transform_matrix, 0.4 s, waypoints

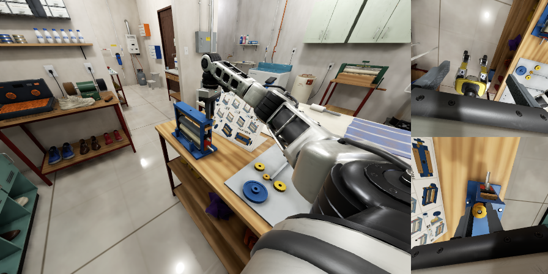R 533 -440 227, -1 1 -100, -31 95 1, 25. L 403 16 532, 0 0 -100, 0 -100 0, 110. Base. Head -40 34. Camera 107 -57 495, 63 -53 -56, -64 -77 0
right matrix: -0.949 -0.314 -0.006 0.533 -0.314 0.949 0.007 -0.440 0.003 0.009 -1.000 0.227; gripper: 0.025
left matrix: 1.000 0.001 0.002 0.403 0.001 -1.000 -0.001 0.016 0.002 0.001 -1.000 0.532; gripper: 0.110
base: 0.000 0.000 0.000
head: -0.698 0.600

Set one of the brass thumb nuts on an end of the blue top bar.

right matrix: -0.948 -0.317 -0.007 0.534 -0.317 0.948 0.013 -0.440 0.003 0.014 -1.000 0.228; gripper: 0.039
left matrix: 1.000 0.001 0.001 0.403 0.001 -1.000 -0.001 0.016 0.001 0.001 -1.000 0.531
base: 0.001 0.000 0.000
